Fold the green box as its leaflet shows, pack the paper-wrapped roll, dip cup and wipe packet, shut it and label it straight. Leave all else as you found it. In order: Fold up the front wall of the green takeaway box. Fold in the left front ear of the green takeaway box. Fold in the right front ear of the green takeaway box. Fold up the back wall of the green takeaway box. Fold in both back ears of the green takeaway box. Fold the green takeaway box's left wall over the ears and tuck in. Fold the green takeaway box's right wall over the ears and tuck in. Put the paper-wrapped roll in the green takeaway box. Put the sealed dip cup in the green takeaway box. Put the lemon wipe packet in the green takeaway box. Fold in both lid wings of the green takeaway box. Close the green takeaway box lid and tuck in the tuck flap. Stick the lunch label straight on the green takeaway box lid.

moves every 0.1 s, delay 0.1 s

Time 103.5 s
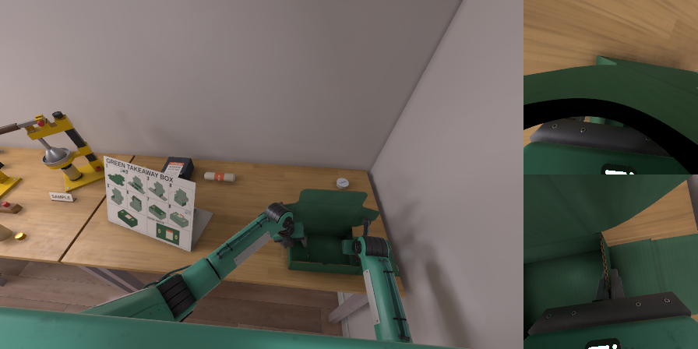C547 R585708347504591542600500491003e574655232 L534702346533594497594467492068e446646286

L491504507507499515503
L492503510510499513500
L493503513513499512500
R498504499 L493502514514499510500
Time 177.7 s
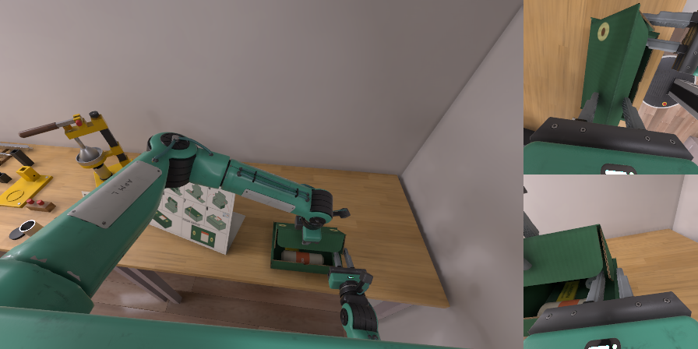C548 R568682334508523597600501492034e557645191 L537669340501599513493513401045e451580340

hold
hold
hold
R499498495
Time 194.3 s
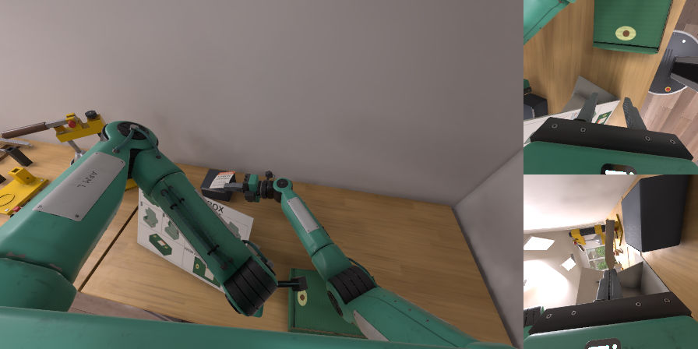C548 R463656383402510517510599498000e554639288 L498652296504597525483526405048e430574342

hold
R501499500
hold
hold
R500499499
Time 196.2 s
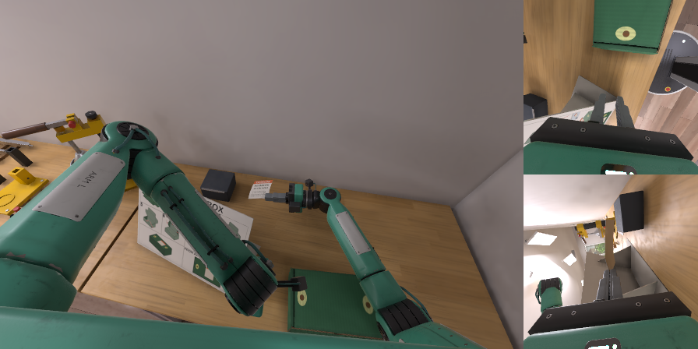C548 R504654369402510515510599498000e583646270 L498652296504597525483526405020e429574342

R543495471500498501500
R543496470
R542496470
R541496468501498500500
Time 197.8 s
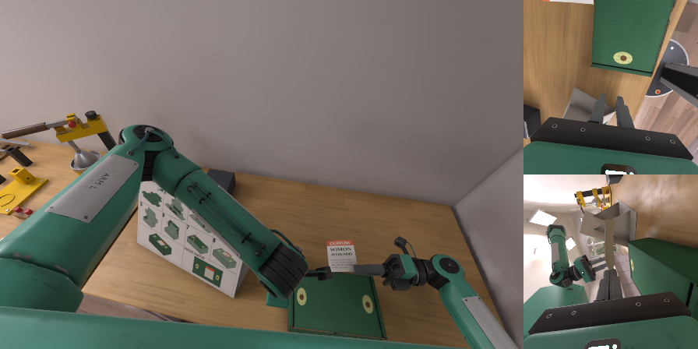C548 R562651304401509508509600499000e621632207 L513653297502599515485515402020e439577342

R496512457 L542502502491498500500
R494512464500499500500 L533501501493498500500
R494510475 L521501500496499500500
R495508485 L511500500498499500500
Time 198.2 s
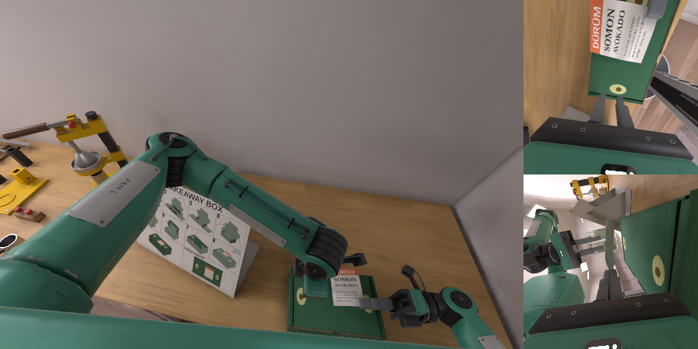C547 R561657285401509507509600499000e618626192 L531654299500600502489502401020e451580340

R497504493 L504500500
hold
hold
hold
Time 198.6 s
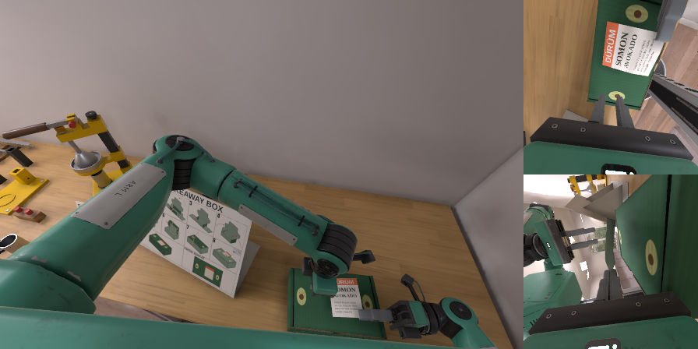C548 R560659281401509506508600499000e617625189 L535654299500600500490500401020e454581340

hold
L499499499
R498500499
hold
R498499499
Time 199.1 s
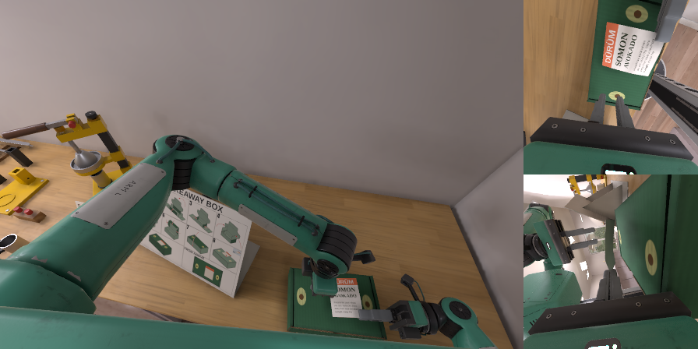C548 R560659281401509506509600499000e617626189 L535654299500600500490500401020e454581340

hold
hold
R500504499500499500500
R501510499500498500500 L502500499
R501513499500498500500 L514502498
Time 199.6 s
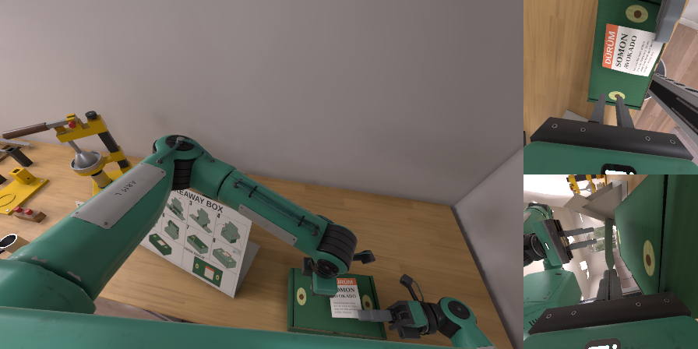C547 R560660281400509505508600499000e617626190 L535654299500600500490500401020e454581340

R502514499501498500500 L528505498
R502512498 L540508497
R501509499 L544512497500501500500
R500504499 L533517497
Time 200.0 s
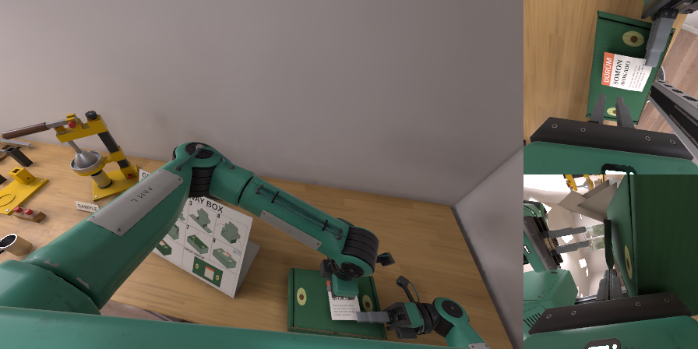C548 R561666281400508503508600500000e617628192 L549657298500600500490500401020e464584337

R499501499 L518522498500500499500e518510490
L506524499
L500522500
L499518499
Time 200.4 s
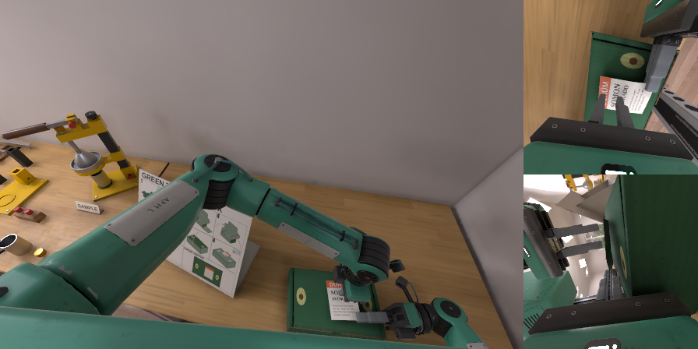C548 R561667281400508503508600500000e616628193 L556667298500600500489500401020e473588332

L499512499
L499507499
L499506499
hold
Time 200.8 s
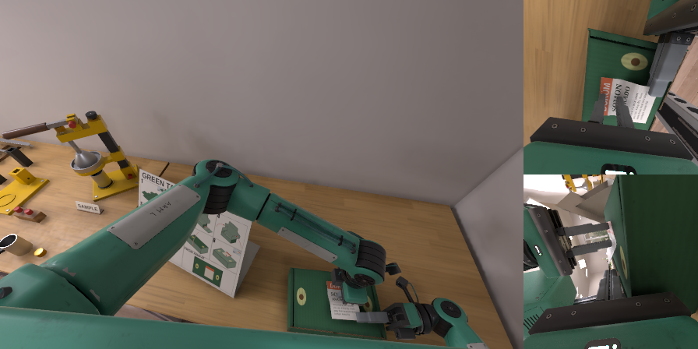C547 R561667281400509503509600500000e616628193 L557671298500600499489499401020e473591331

hold
R499498499500499500513
hold
hold
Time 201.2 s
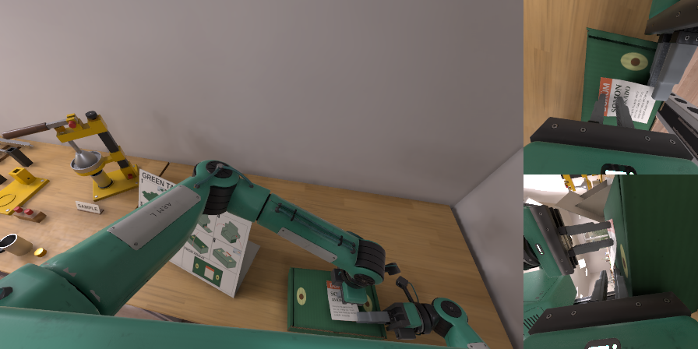C547 R561667281400509503509600499013e617628193 L557672298500600499490499401020e473592331

hold
hold
hold
R500498499
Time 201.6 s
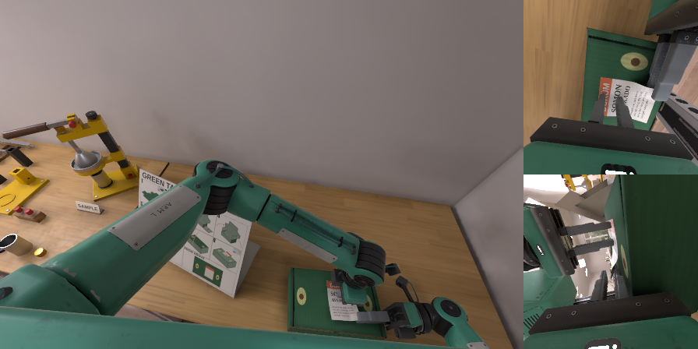C547 R561667281400509503509600500013e617628193 L557671298500600500490500401020e473592331

R504496499
R510494498
R520492497
R530491495 L499501499
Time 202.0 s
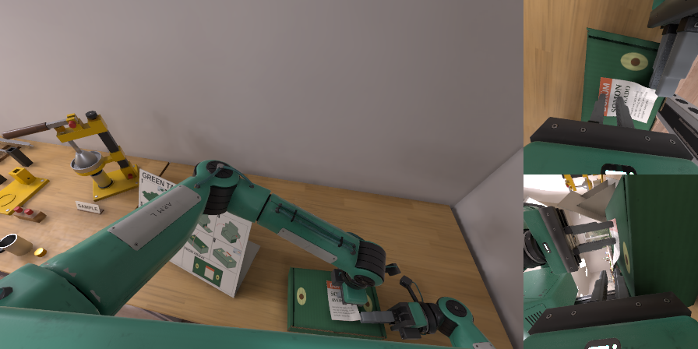C547 R565665281400509503509600500013e618627193 L557671298500600500490500401020e473592331

R538490494 L499496498
R540489493 L499490495
R528491494 L498487486
R514494495 L496488476
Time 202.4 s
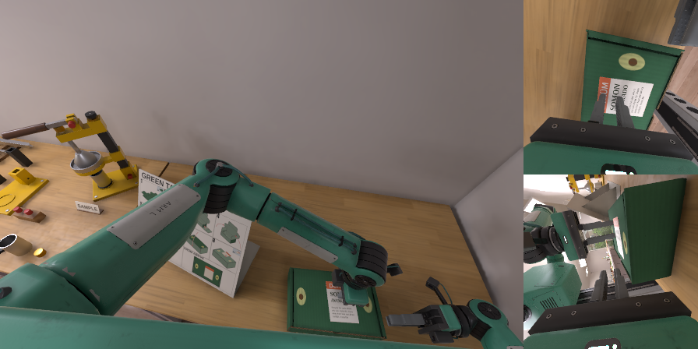C548 R581662278400509503509600500013e623621192 L556669296500600500490500401020e473591331

R504497497 L495492471
R500498499 L496497472
L497505481
L498510491
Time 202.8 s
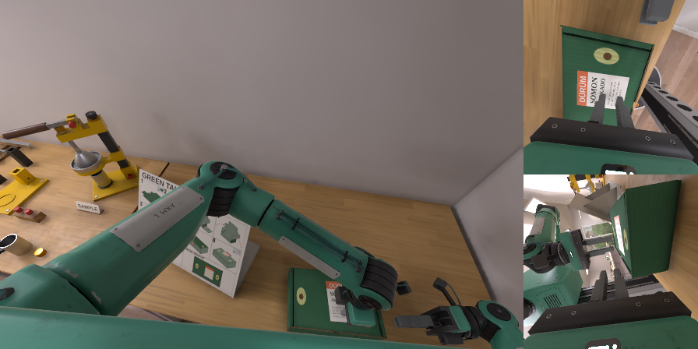C547 R583661278400509503509600500013e625620192 L555667285500600500489500401020e475592330

L499512497e503503497
L499512499
L499508499
L499503499
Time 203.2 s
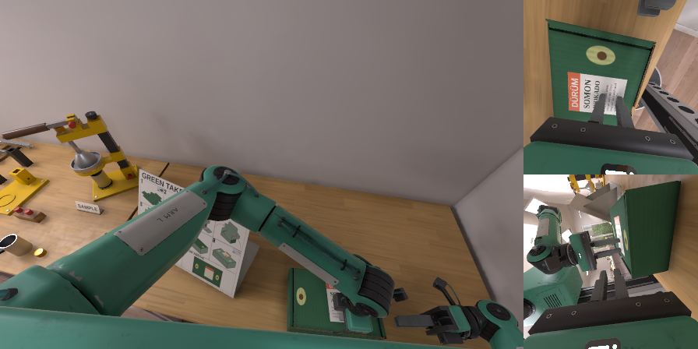C548 R583661278400509503509600499013e625620192 L555672284500600500490500401020e476594328

hold
hold
R504493499500500500540 L499498499
R509486498500500500540 L498493499
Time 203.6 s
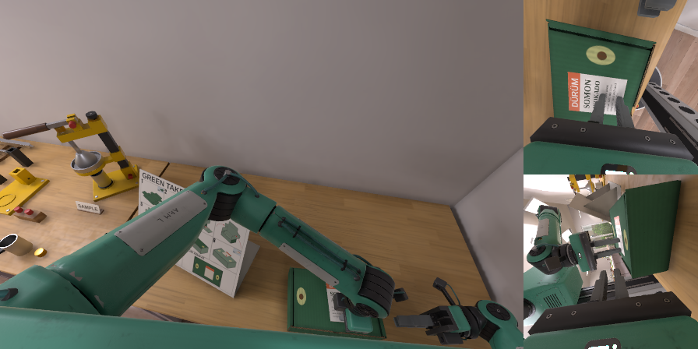C547 R584661278400509503509600499014e625620192 L555672285500600500490500401020e476594328

R513479497500500500537 L494482500
R515476497 L487472501
R511481498 L478467502
R504490499 L472468504
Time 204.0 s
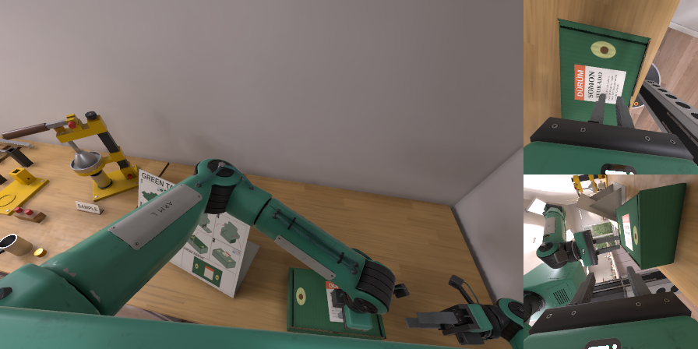C547 R590652277400509503509600499060e628615190 L551664285500600500490500401020e473591331

R501496499 L475475504
L483484502
L492492500
hold
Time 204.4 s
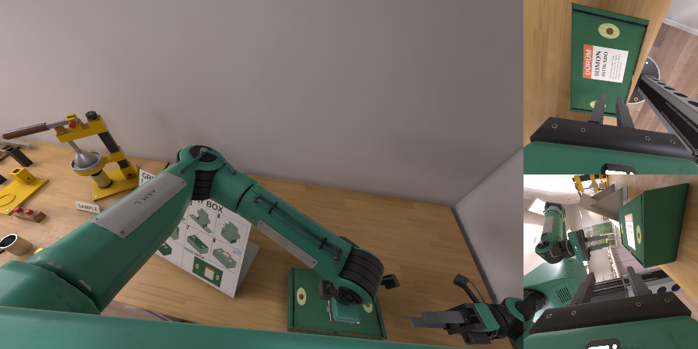C548 R591651277400509503509600499060e630614190 L543654286500600500489500401020e466585336

hold
hold
L491496499502500500540
L481493498503500500500
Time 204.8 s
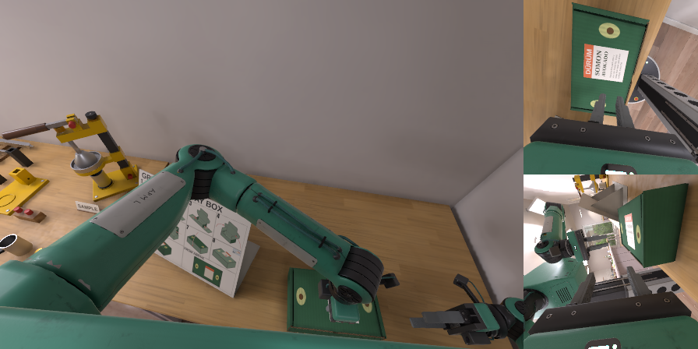C547 R591651277400509503509600499060e629614190 L542654287500600500490500401020e465585336

L469489497505500499500e484488508
L458485497507500499500e479483510
L453483498509500499500
L454484497508500499500
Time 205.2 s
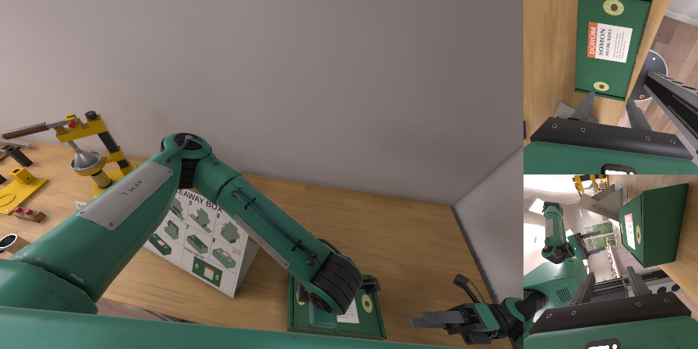C548 R591651277400509503509600499060e629614190 L528648286501600509489509401060e458579339

R499499499 L464487497506500500500
L477491498504500500500
L489496499
hold
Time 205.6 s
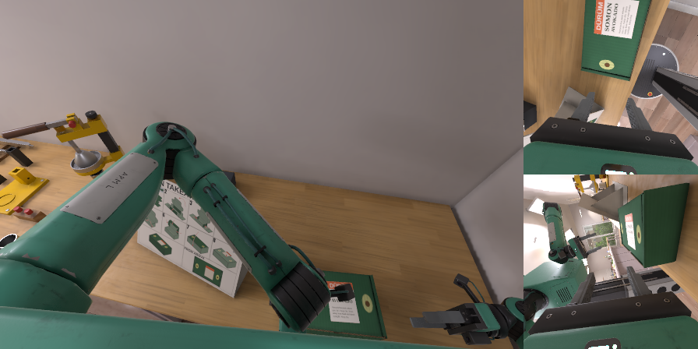C547 R591651277400509503509600499060e630614190 L515644285503598517490517402060e451575342

hold
hold
hold
hold
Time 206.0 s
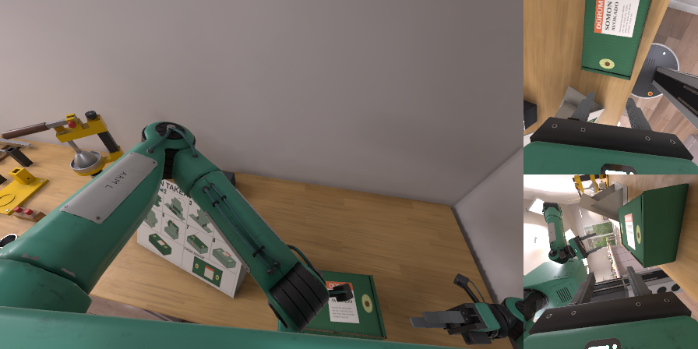C548 R591651277400509503509600499060e629614190 L515644285502599517490517402060e450574342

hold
hold
hold
hold
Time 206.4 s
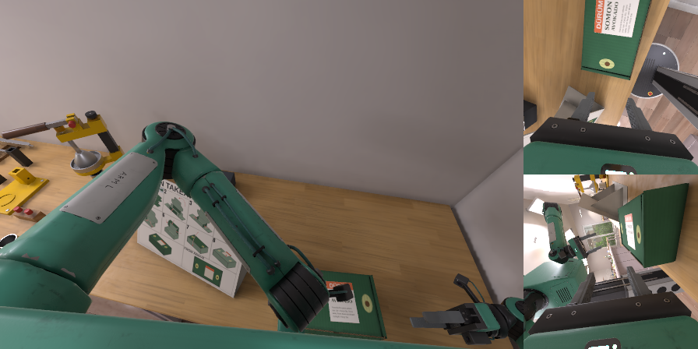C548 R591651277400509503509600499060e629614190 L515644285502599517490517402060e450574342

hold
hold
hold
hold
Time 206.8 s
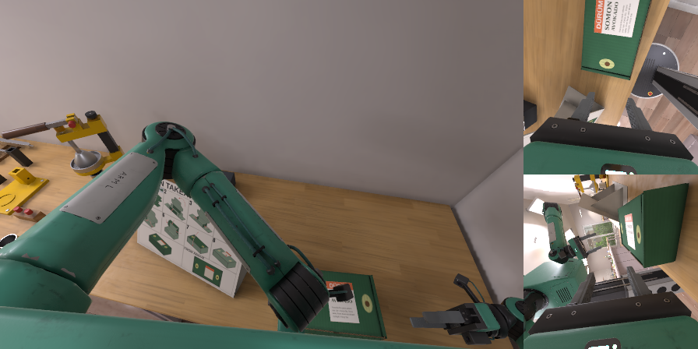C548 R591651277400509503509600499060e629614190 L515644285502599517490517402060e450574342

done
